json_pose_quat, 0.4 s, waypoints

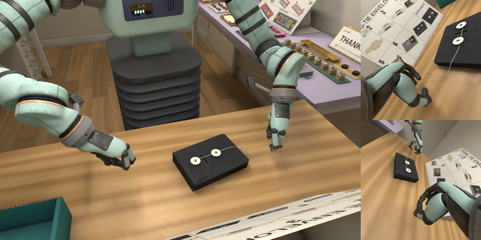R 506 -198 870, -9 6 -99, 53 85 0, 0, tips 14 33 90, 17 42 91, 5 37 57. L 521 182 826, -2 -2 -100, -90 43 0, 14, tips 14 -21 91, 14 -57 91, 5 -36 63. Base. Camera 889 -181 1290, -74 24 -63, 32 95 -2
{"right": {"position": [0.506, -0.198, 0.870], "rotation": [0.052, -0.274, -0.960, -0.015], "gripper": 0.000, "thumb": [0.014, 0.033, 0.090], "index": [0.017, 0.042, 0.091], "middle": [0.005, 0.037, 0.057]}, "left": {"position": [0.521, 0.182, 0.826], "rotation": [0.013, 0.534, -0.845, 0.005], "gripper": 0.014, "thumb": [0.014, -0.021, 0.091], "index": [0.014, -0.057, 0.091], "middle": [0.005, -0.036, 0.063]}, "base": [0.000, 0.000, 0.000]}

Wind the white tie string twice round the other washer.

{"right": {"thumb": [0.015, 0.035, 0.089], "index": [0.017, 0.041, 0.090]}, "left": {"position": [0.515, 0.150, 0.798], "rotation": [0.065, 0.413, -0.908, 0.031], "thumb": [0.014, -0.019, 0.091], "middle": [0.006, -0.036, 0.062]}, "base": [0.001, 0.000, 0.000]}
